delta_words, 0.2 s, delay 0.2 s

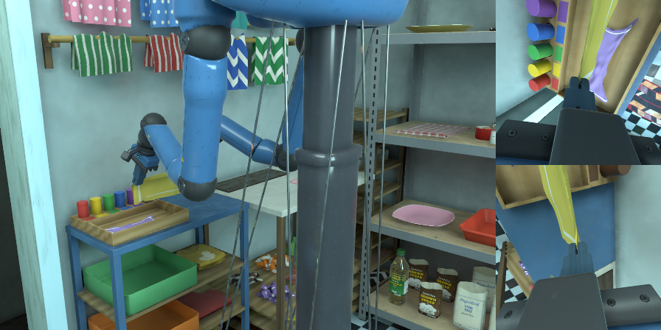R -220 423 1655, -35 88 32, -65 -47 60, 2. L -368 422 1494, -35 88 32, 65 47 -59, 2. Base. Camera 1323, 0 24 97, 100 1 0

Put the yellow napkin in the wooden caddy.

R left 39 down 2 near 12 close 2 L left 39 down 2 near 11 open 3 B500500500
